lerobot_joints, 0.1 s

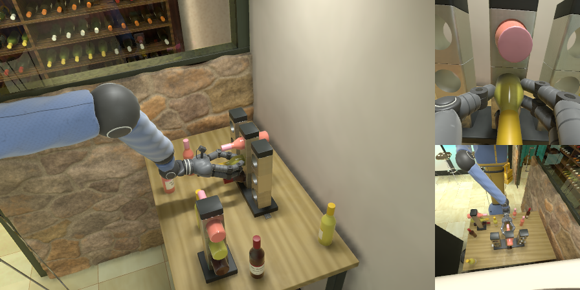R joints 86 -7 -145 75 -31 -71 -95, 995 108 158, 98 0 -19, 0 -100 0, 38, tips 0 -31 176, 15 30 178, -15 30 177. Torso joints 919. Base. Camera 688 -831 1010, 20 77 -61, 95 -31 -8
{"j1.pos": 86.4, "j2.pos": -6.7, "j3.pos": -144.6, "j4.pos": 75.4, "j5.pos": -31.1, "j6.pos": -71.0, "j7.pos": -95.1, "grip.pos": 25, "thumb_x.pos": 0.0, "thumb_y.pos": -30.5, "thumb_z.pos": 176.3, "index_x.pos": 15.2, "index_y.pos": 30.4, "index_z.pos": 178.0, "middle_x.pos": -15.2, "middle_y.pos": 29.6, "middle_z.pos": 177.5, "t1.pos": 919.3, "forward.pos": 0.0, "left.pos": 0.0, "turn_left.pos": 0.0}

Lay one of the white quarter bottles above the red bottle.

{"j1.pos": 86.2, "j2.pos": -6.3, "j3.pos": -144.2, "j4.pos": 75.4, "j5.pos": -29.8, "j6.pos": -71.6, "j7.pos": -96.6, "grip.pos": 15, "thumb_x.pos": 0.0, "thumb_y.pos": -20.5, "thumb_z.pos": 173.3, "index_x.pos": 15.2, "index_y.pos": 21.4, "index_z.pos": 175.0, "middle_x.pos": -15.2, "middle_y.pos": 21.6, "middle_z.pos": 175.5, "t1.pos": 918.9, "forward.pos": 0.0, "left.pos": 0.0, "turn_left.pos": 0.0}
